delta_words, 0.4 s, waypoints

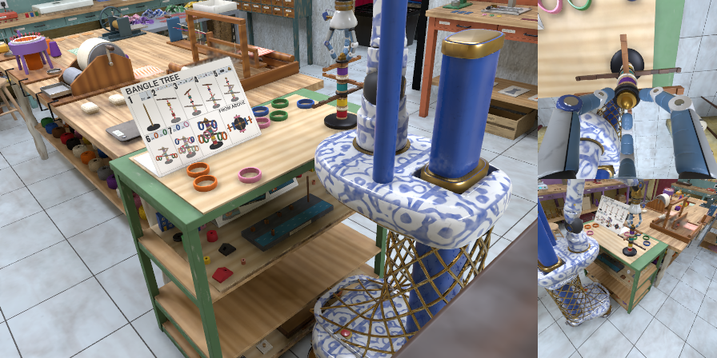R 224 441 1552, -1 100 1, 100 1 9, 42, tips 0 -29 147, 24 14 147, -26 14 147. Base. Camera 1560, -4 51 86, 100 7 0

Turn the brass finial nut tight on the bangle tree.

R right 1 down 1 tipaway 1 ccw 50 close 3t500503500i500500500m502499500 B500501500
